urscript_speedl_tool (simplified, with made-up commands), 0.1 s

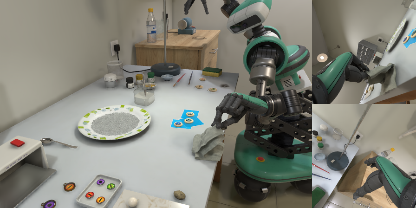R 222 91 1409, 0 100 0, -93 0 37, 96, tips 15 -12 123, 21 106 124, 4 106 125, -13 107 122, -28 104 102. L 159 326 573, -73 52 -43, 66 71 -26, 0, tips 15 -39 125, 24 -49 125, 3 -44 124, -10 -43 56, -22 -42 51. Camera 414, -1 42 91, 100 3 0

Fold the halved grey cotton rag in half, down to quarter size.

right: speedl(in_tool([0.000, 0.000, 0.000, 0.00, 0.00, 0.00]), a=5)
right: rq_move(0)
right: set_thumb([0.000, 0.000, 0.000])
right: set_index([0.000, 0.000, 0.000])
right: set_middle([0.000, 0.000, 0.000])
right: set_ring([0.000, 0.000, 0.000])
right: set_little([0.000, 0.000, 0.000])
left: speedl(in_tool([-0.014, -0.107, 0.005, -0.48, 0.11, 0.40]), a=5)
left: rq_move(255)
left: set_thumb([0.000, 0.000, 0.000])
left: set_index([0.000, 0.000, 0.000])
left: set_middle([0.000, 0.000, 0.000])
left: set_ring([0.000, 0.000, 0.000])
left: set_little([0.000, 0.000, 0.000])
